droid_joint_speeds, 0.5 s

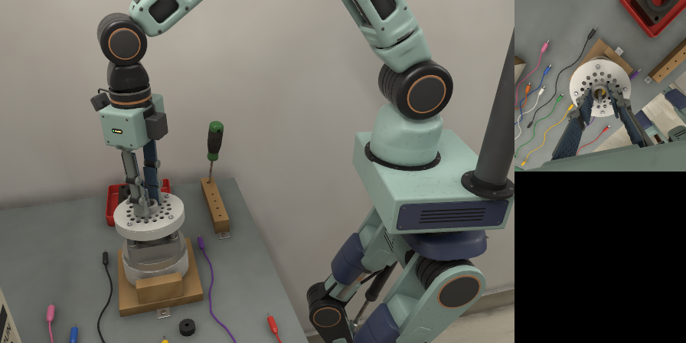R joints -4 30 12 95 -6 56 41, 530 115 186, -1 2 -100, -40 -91 -1, 32. Torso joints 387. Base. Camera 385 810 642, -6 -86 -51, -100 7 0

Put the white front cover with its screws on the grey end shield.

[0.00, 0.02, -0.01, 0.01, 0.00, -0.03, 0.00, 1.00, 0.000, 0.000, 0.000, 0.000]
